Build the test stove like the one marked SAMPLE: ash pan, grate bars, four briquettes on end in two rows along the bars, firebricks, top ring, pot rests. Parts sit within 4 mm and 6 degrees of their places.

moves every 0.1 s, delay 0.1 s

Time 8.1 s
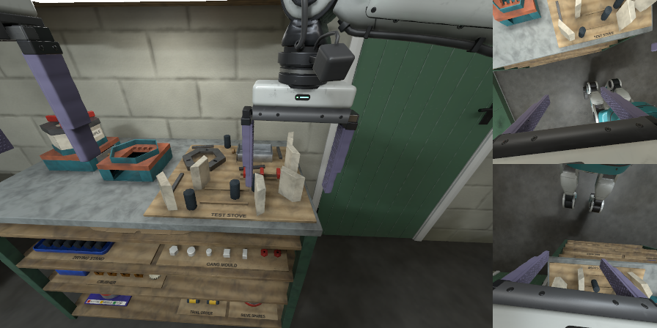C532 R517555317500600500401500513128e578500276 L430531306500600500599500487128e387486248 E507532

hold
R500498500 L500498500
R500492500e500492500 L500492500e500492500
R500484500e500483500 L500484500e500483500
R500477500e500478500 L500477500e500478500
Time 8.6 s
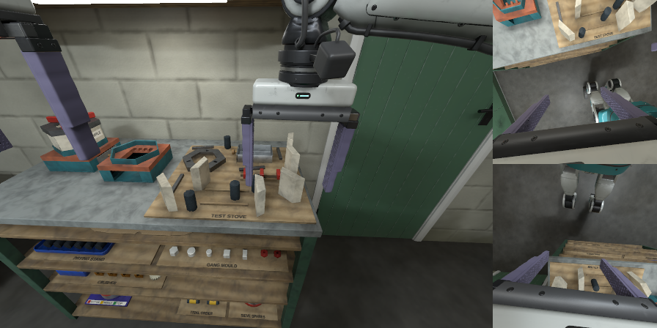C532 R517554317500600500401500513128e578500275 L430531306500600500599500487128e387486248 E507532

R500473500e499477500 L500473500e502477500
R500475500e499478499 L500475500e502478500
R500480500e500480500 L500480500e500480500
R500481500e500480500 L500481500e500480500
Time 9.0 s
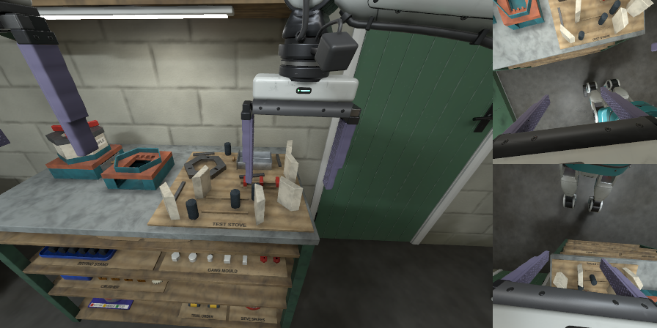C532 R517553317500600500401500513128e578500275 L430529306500600500599500487128e388487248 E507532

R500481500e500480500 L500481500e500480500
R500481500e500481500 L500481500e500480500
R500482500e501481500 L500482500e499481500
R500486500e502482501 L500486500e498482500
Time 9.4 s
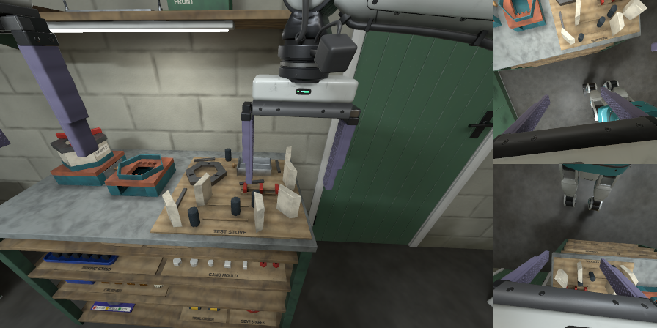C532 R517553317500600500401500513128e578499275 L430530306500600500599500487128e388486248 E507532

R500493500e502489501 L500493500e498489500
hold
hold
hold
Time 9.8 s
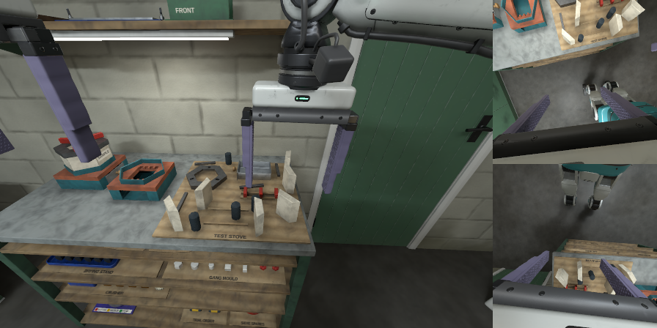C532 R517555317500600500401500513128e578500276 L430532306500600500599500487128e387486248 E507532

hold
hold
hold
R502499501500502500500
R505499502500505501500
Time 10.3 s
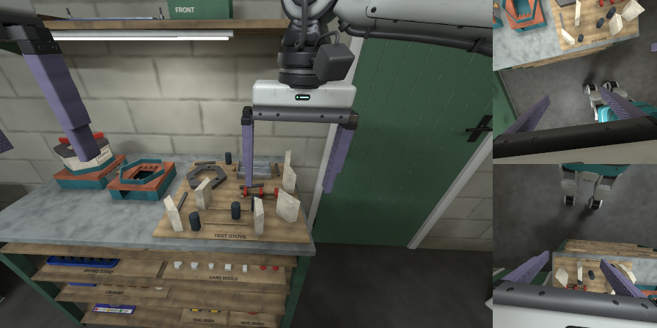C532 R517555317500600500401500513128e578500276 L430531306500600500599500487128e387486248 E507532

R508499503500508501500
R510499504500511501500e509504499
R512498505500513502500e512505499
R516498506500516502500e514506498
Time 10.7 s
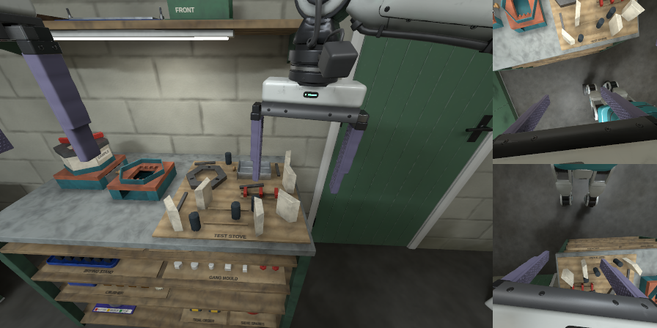C532 R522554319497600500404498529128e582501275 L430531306500600500599500487128e387486248 E507532

R519498507500519502500e516506497
R522498507500522503500e518507496
R524498507500524503500e520508495
R527499507499527503500e520509494
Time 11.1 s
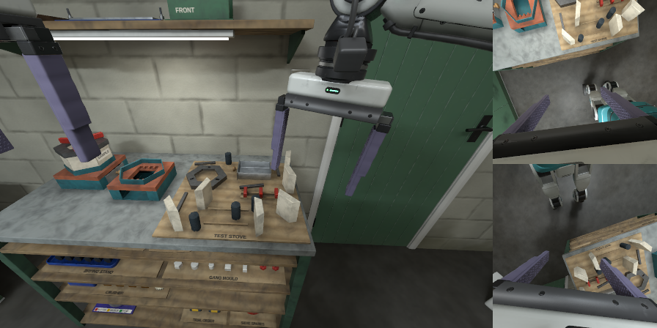C532 R530553322494600502417494555128e588503274 L430531306500600500599500487128e387486248 E507532

R530500507499530503500e522510493
R534501507498532504500e524511491
R537501506498534504500e525512490
R539502505498536504500e525513488
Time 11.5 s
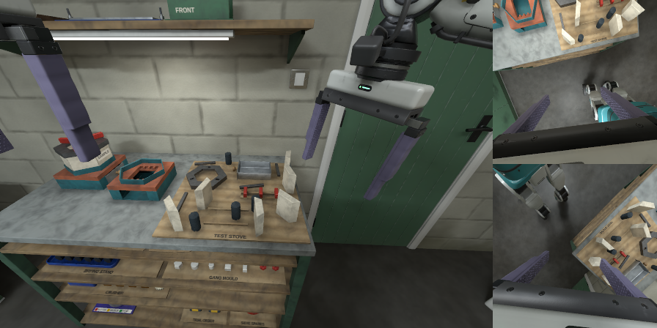C532 R546553325489599504457492590128e601509269 L430531306500600500599500487128e387486248 E507532

R541503503497538504500e525514486
R544504502496540504500e525515485
R547506500496542504500e525515483
R548508497495543504500e525516480
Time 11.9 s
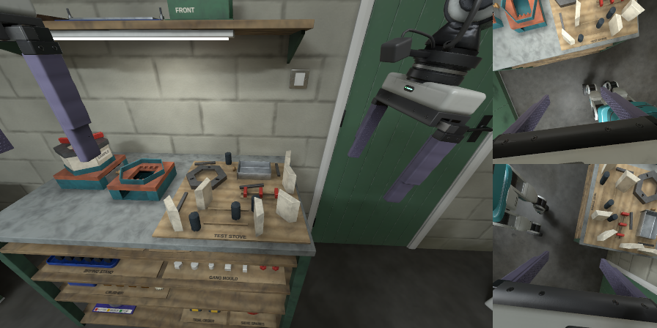C532 R562555326486599506509495599128e609514264 L430531306500600500599500487128e387486248 E507532

R550508495495544504500e524517478
R551510492495546504500e524517475
R552511489494547504500e523518472
R552512485494547505500e521517472
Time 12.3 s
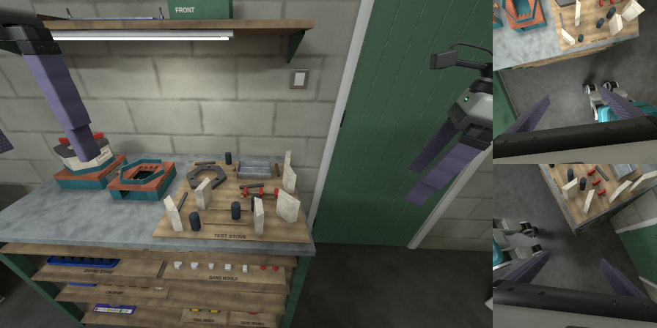C532 R585559323484598509570505571128e620522254 L430531306500600500599500487128e387486248 E507532

R552513482493548504500e519518470
R552513479493549504500e517517469
R552514476493549504500e515515468
R551514472493548504500e513515466
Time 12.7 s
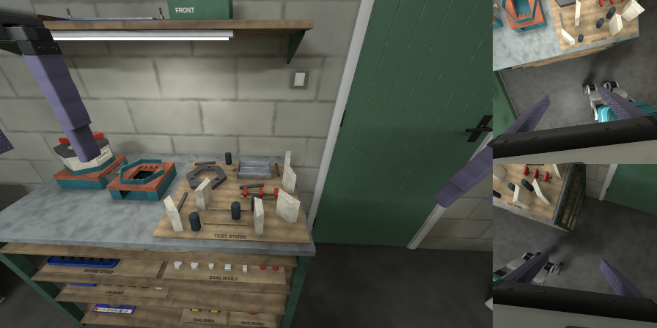C532 R608565314484598511599516504128e629529241 L430531306500600500599500487128e387486248 E507532

R549514469493548503500
R546514466493548503500
R544513464493547503500
R542513462493546502500
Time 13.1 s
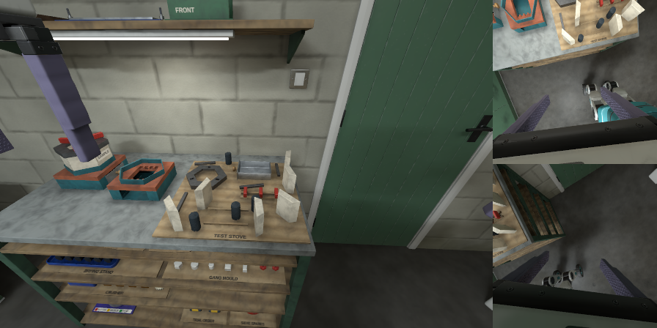C532 R629571300487598512574518435128e633535226 L430531306500600500599500487128e387486248 E507532

R539512461493545502500
R536511460494544502500
R532510459494543501500
R529509458494541501500
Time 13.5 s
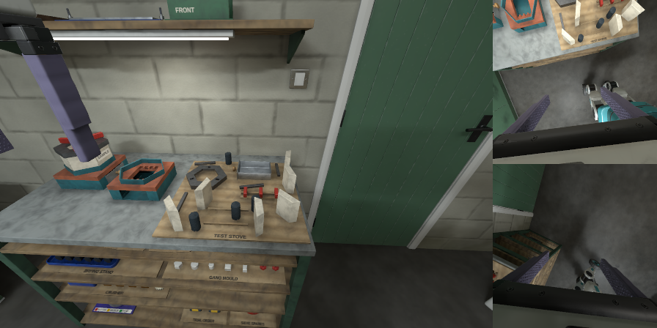C532 R646576283491599510515512402128e635540211 L430531306500600500599500487128e387486248 E507532

R527508459495538501500
R524507460495536500500
R521506461495534500500
R517504463496532500500e495501476
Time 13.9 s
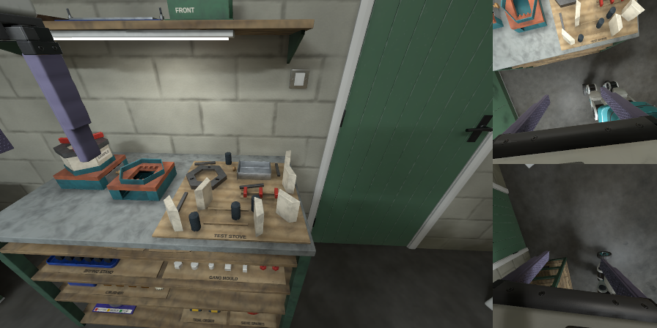C532 R657580264495600507458504409128e633543198 L430531306500600500599500487128e387486248 E507532

R515504465496529499500e495499478
R513503468496526499500
R511502472497523499500
R509502475497520499500
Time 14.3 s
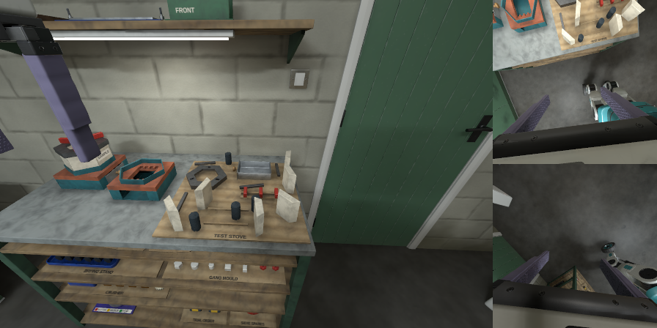C532 R664581248498600503421500439128e630544187 L430531306500600500599500487128e387486248 E507532

R507502478498517499500
R505501482498515499500
R504500486498511499500
R503500490499507500500
